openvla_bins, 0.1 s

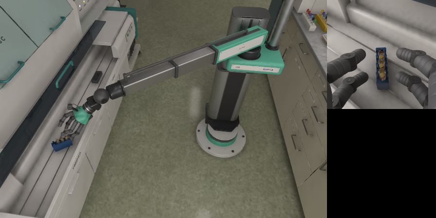R -474 102 1094, -74 65 13, -47 -65 59, 40, tips 18 -28 147, 18 28 147, -18 27 146, -18 -27 147. Camera 990, 0 -67 -74

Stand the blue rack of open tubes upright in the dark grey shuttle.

127 129 129 129 129 127 80 128 128 128 128 128 128 128 128 128 128 128 128
